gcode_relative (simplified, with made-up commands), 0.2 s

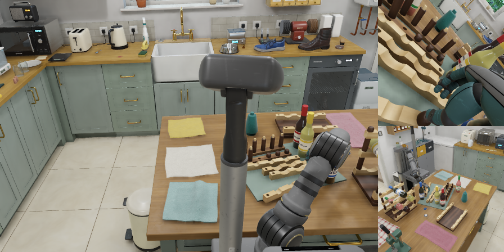R 498 -259 85, 2 2 -100, 99 12 2, 28, tips 12 19 104, 20 60 105, 4 61 104. Base. Camera -539 232 908, 86 2 -51, 0 -100 -4

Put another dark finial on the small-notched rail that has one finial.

G91 G1 X32.2 Y31.4 Z1.4 A-0.1 B0.1 C-0.6 S33.1
M100 (middle) 0.0 -1.6 0.0
